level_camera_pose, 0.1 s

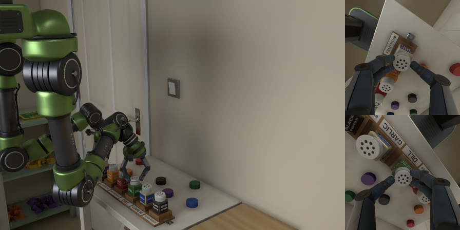R -155 646 1375, -2 100 1, -100 -2 1, 31, tips 0 -24 145, 12 24 146, -12 24 146. L -316 646 1576, -1 100 -2, 46 2 89, 31, tips 0 24 145, 12 -24 146, -12 -24 146. Base. Camera 1596, 0 27 96, 100 1 0
R461661594498600501400498501031t500500500i500500500m500500500 L421661644499600498546502589031t500500500i500500500m500500500 B500500500

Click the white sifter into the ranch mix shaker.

R461660594498600501400498501036t500497500i500503500m500503500 L421660644499600498546502589036t500503500i500497500m500497500
